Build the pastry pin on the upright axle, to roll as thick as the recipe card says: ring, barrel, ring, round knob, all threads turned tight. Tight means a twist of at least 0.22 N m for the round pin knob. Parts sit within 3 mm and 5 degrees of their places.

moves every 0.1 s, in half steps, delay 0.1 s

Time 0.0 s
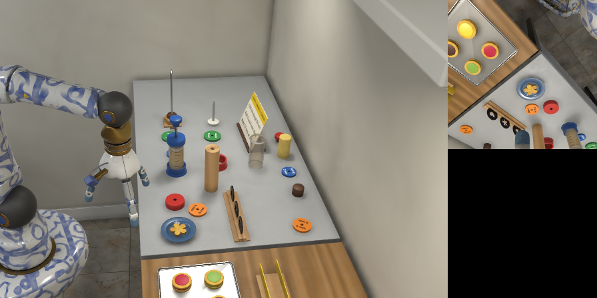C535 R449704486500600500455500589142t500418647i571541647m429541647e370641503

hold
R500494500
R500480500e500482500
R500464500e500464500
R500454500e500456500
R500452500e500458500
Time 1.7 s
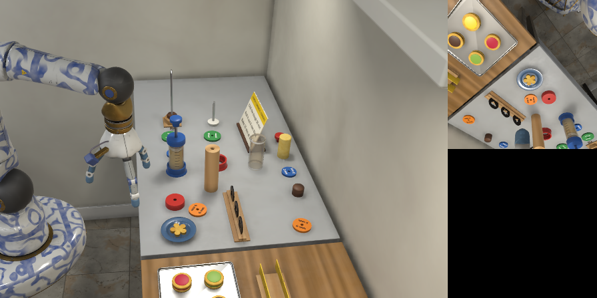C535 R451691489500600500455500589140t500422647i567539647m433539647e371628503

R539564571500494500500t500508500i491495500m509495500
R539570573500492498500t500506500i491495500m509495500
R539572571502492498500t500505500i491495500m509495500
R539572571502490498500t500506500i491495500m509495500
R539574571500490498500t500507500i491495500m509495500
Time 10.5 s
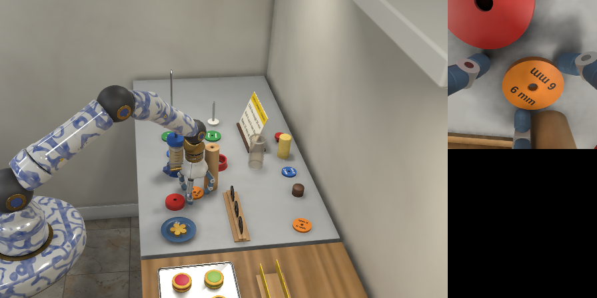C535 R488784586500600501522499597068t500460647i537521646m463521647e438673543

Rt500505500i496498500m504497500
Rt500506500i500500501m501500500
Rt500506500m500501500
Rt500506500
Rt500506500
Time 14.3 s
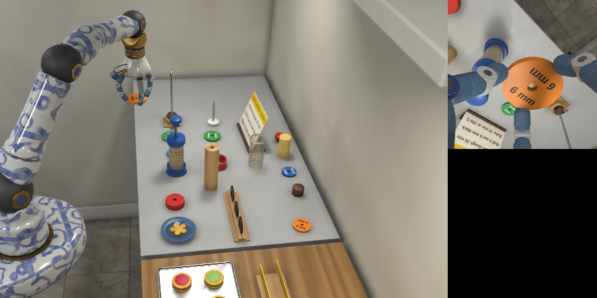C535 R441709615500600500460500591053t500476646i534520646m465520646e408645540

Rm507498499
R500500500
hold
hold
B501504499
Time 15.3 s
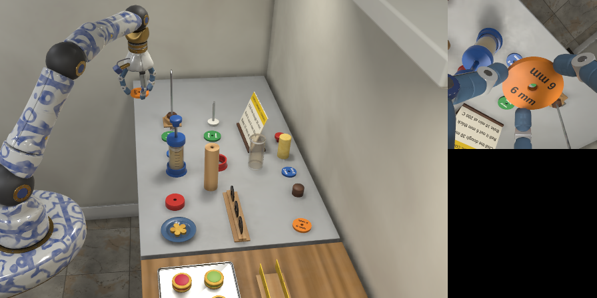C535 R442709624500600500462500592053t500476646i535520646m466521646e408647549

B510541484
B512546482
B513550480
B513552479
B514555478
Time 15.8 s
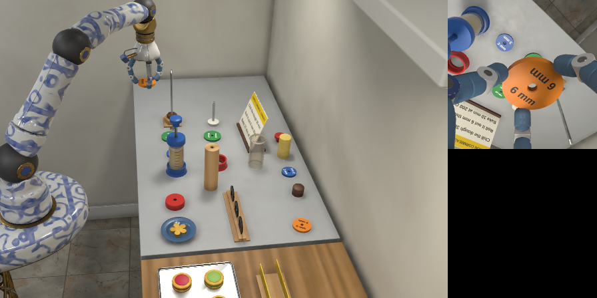C535 R446709643500600500468500595053t500476646i534520646m465520646e407647569

B515557477
B515558477
B515557477
B514557477
B514555477
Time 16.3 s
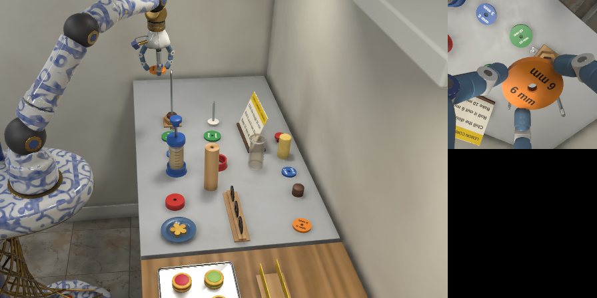C535 R452709667500600500477500597053t500476646i534520646m465520646e408647596

B514553479
B513549481
B511545482
B510541483
B509535486
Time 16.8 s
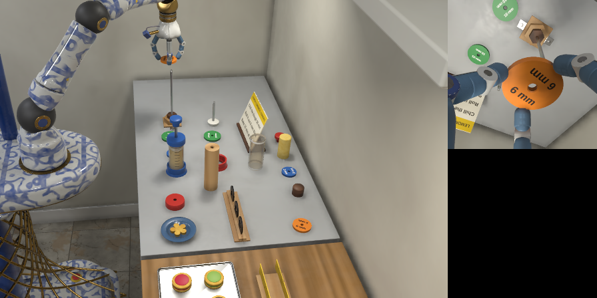C535 R460709687500600500484500599053t500476646i534520646m465520646e410647621

B507529488
B505523491
B504517493
B503510496
hold
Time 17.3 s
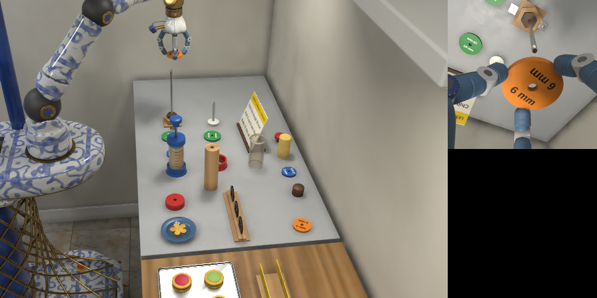C535 R464709697500600500488500599053t500476646i534520646m465520646e412647634

hold
hold
hold
R496516499
R490532496
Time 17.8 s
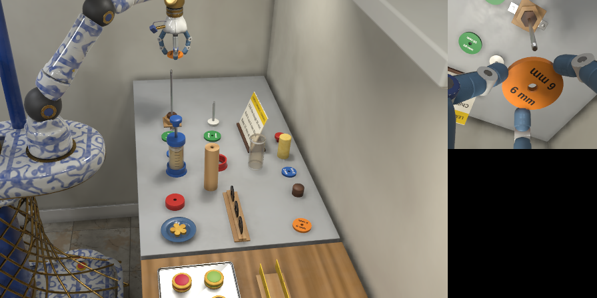C535 R464710697500600500488500599053t500476646i534520646m465520646e412647635

R484544497
R482550497
R486544498
R492532497
R498516498
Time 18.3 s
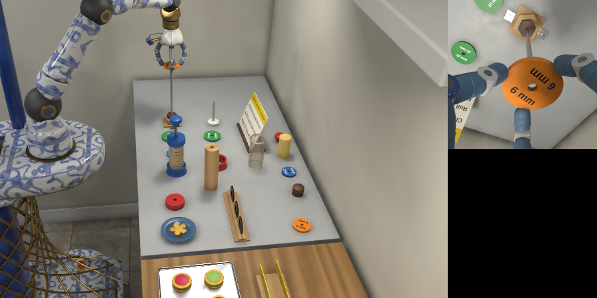C535 R461721696500600500488500599053t500476646i534520646m465520646e411646634

R500504500
hold
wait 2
R500502498
R498508498
R498510498
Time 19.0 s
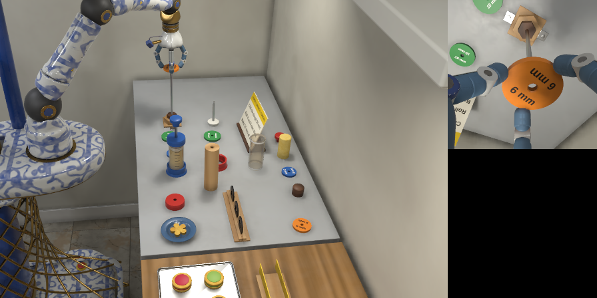C535 R461723696500600500488500599053t500476646i534520646m465520646e411646634

R500508500
R500508500
R500508500
R500508500
R500510500
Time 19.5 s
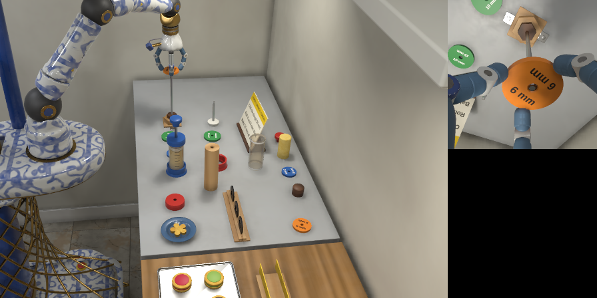C535 R460726696500600500488500599053t500476646i534520646m465520646e411646634

R500510500
R500508500
hold
hold
R500500498
hold
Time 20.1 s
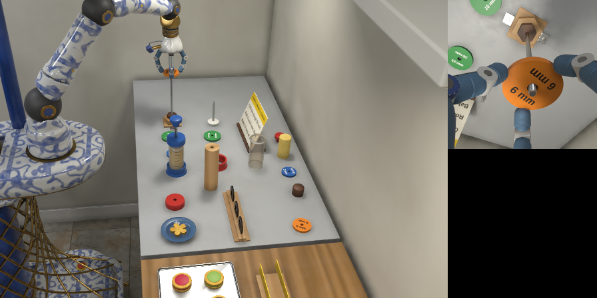C535 R460728696500600500488500599053t500476646i534520646m465520646e412646634

hold
Rt500504499i493497499m507498499
R500504500504500499500
R500512498512500500500
R499522496522500502500
R499530496530498503500
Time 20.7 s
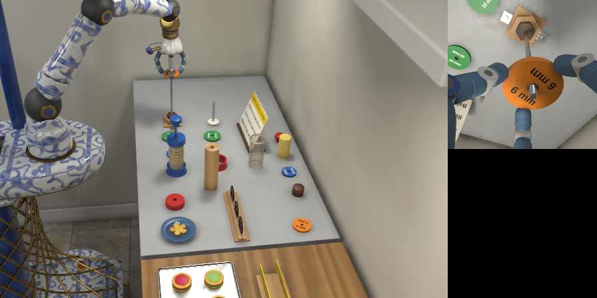C535 R461729696500600504488496599053t500477646i535521647m465521646e412645632

R501530496534498503500
R501524494534500505500
R501518494528500505500
R501514496522500504500
R500508500514500502500
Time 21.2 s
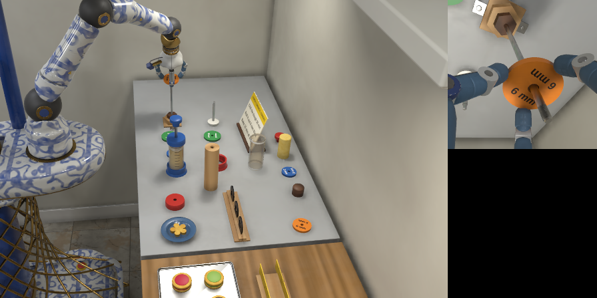C535 R461736695497595531488468594053t500477646i534521647m465521646e413643621

hold
R500502500502500500500m507495499
Rt500503499i497497499m504496499
Rt500503500i498497500
Rt500502501i498498501m501498501
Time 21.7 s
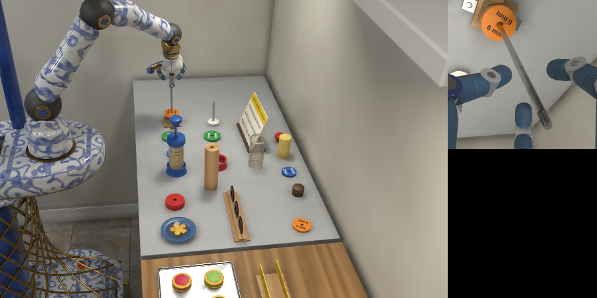C535 R461738695496593537489462592041t500480645i528517645m472517645e414643619

Ri498498501m501498501
Rt500502501i497498501m502499501
Rt500504501i497498501m503498501
Rt500492500i498499500
Rt500483500i504503500m497502500
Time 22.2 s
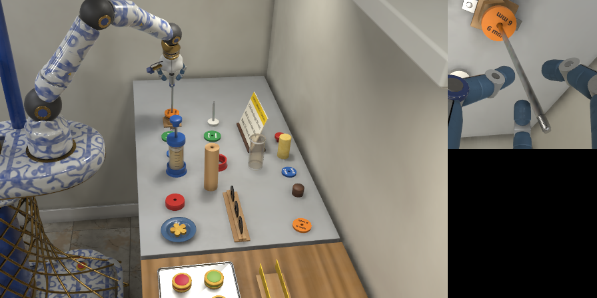C535 R461737695496593537489462592033t500484647i525514647m474515646e414643619

Rt500478500i510506500m491505500
Rt500479500i514508500m486508500
R500498500t500486500
R501492496i507504500
R501482492
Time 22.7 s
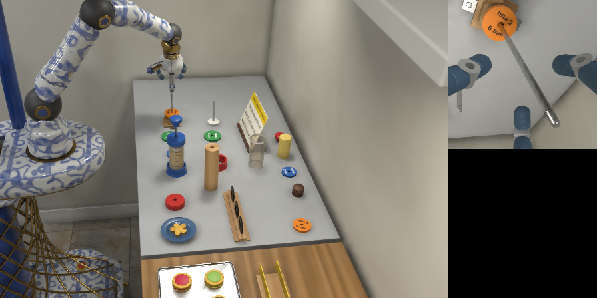C535 R461737695496593537489462592067t500458647i536521647m464521647e414643619

R500468488
R501462484
R501464484
R502472488
R501486494
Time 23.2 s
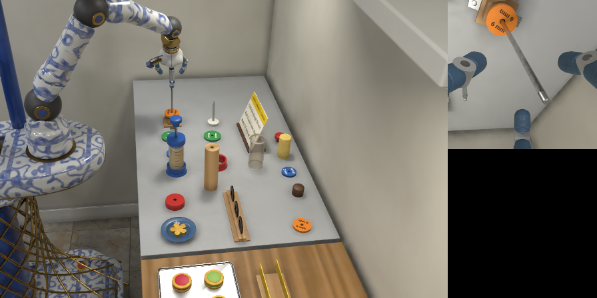C535 R461729692496593538489462592073t500455647i539522647m461522647e410640616

hold
hold
hold
hold
hold
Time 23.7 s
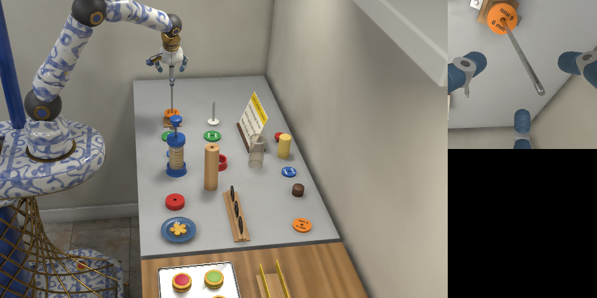C535 R461728691496593538489462592073t500455647i539522647m461522647e410639616

hold
hold
hold
hold
hold
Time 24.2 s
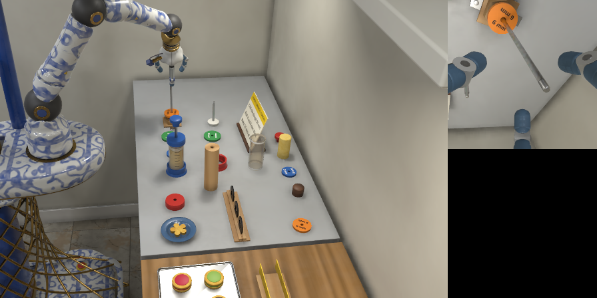C535 R461728691496593537489462592073t500455647i539522647m461522647e410639616

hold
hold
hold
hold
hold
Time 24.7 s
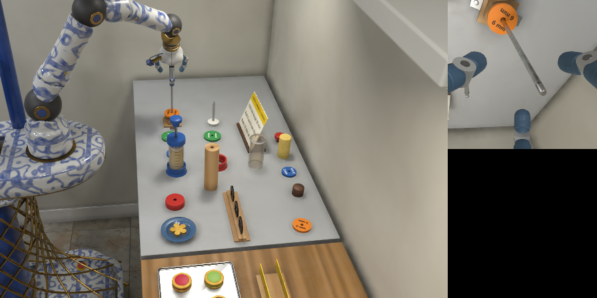C535 R461728691496593537489462592073t500455647i539522647m461522647e410639616

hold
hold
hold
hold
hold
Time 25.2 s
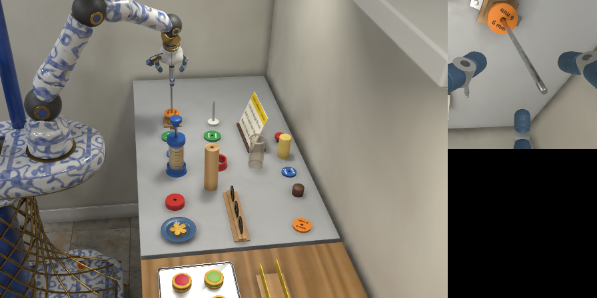C535 R461728691496593537489462592073t500455647i539522647m461522647e410639616

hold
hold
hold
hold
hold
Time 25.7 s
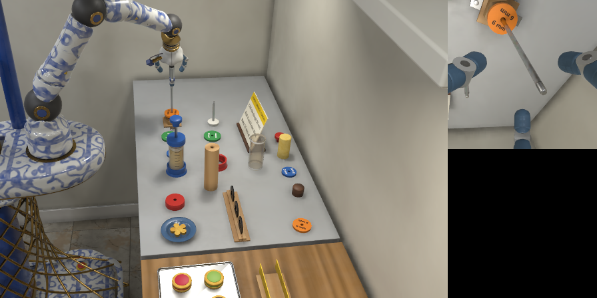C535 R461728691496593537489462592073t500455647i539522647m461522647e410639616

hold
R513492480t500501500i499499500m501499500
R531486458496500501500
R548486439494500501500t500505499i494496499m506497499
R561490427492500499500t500502500i498499500m502499500
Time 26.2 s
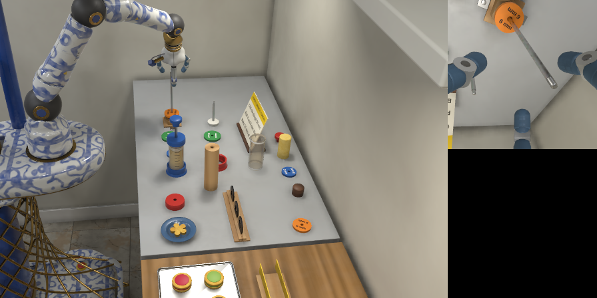C535 R464726687496593536489463592072t500456647i538522647m462522647e410639614

R566492418488500498500t500502500i498499500m502499500
R565496411488500498500t500505499i494497499m506497499
R561500411488500498500t500501500i498499500m502499500
R557500410486500498500t500505499i494496499m506497499
R554502407484500499500t500499501i502501501m498501501
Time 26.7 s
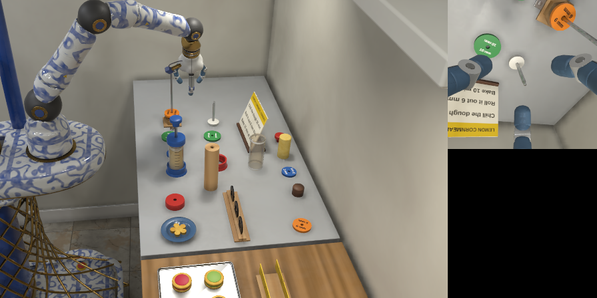C535 R481725665497596528488472595060t500461646i532519646m468519646e415642609

R550504405484502497500
R546506402486502498500
R540506401486500498500t500499500i502501500m498501500
R535510398484500497500
R531512398484500497500
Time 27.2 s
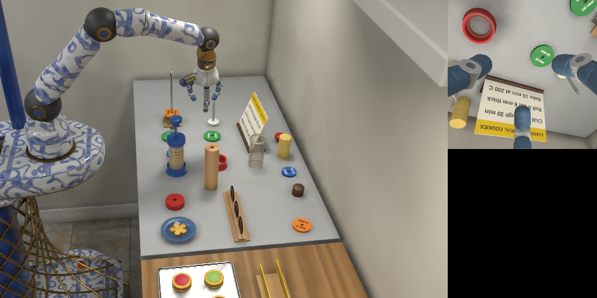C535 R495726638498599515488485598063t500460647i534519647m466520647e421646604

R525514399486500498500
R519520398488500498500
R512526399488500498500
R507532408490500498500
R502538436494500499500
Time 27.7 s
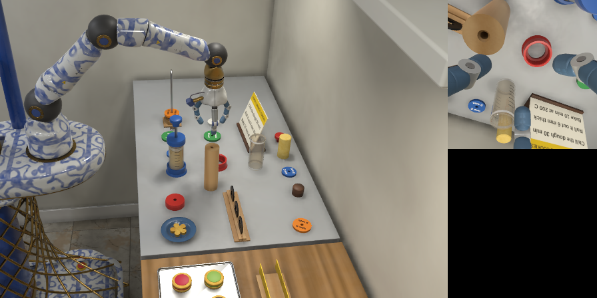C535 R501731609500600503488497599064t500460647i535520647m465520647e424648597

R500536465
R498522486
R499506496498500500500
hold
hold
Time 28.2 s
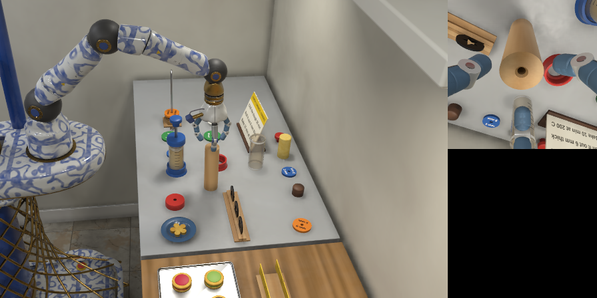C535 R501738600500600500488499599064t500460647i535520647m465520647e425649594

R500516500t500503500i497499500m503498500
R500534500t500503499i495498499m504497499
R500548500t500502500i498499500m502499500
R500554500t500503499i496498499m503498499
R500546500t500501500i501500500m500500501
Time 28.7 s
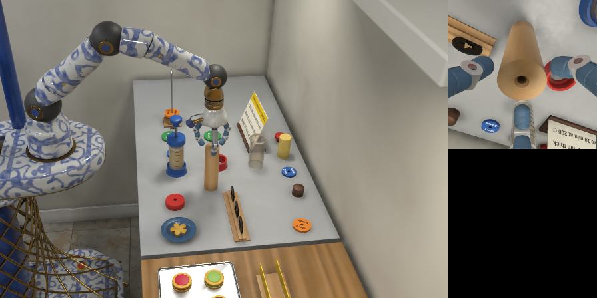C535 R501745600500600500488500599058t500463646i531518646m468518646e427651594

R500534500
R498518500t500499501
hold
hold
Rm500500499
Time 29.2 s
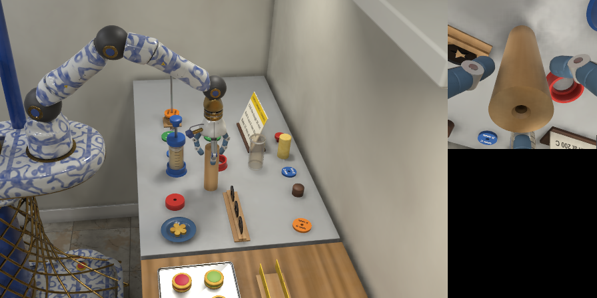C535 R501752600500600500488500599058t500463647i532518646m468518647e429654593

Rt500503499i498499500m504498499
Rt500506500i496498501m505497500
Ri496498500
Rt500505500i496498500m504498500
Rt500505500i495497500m505497500
Rt500505500m502499500
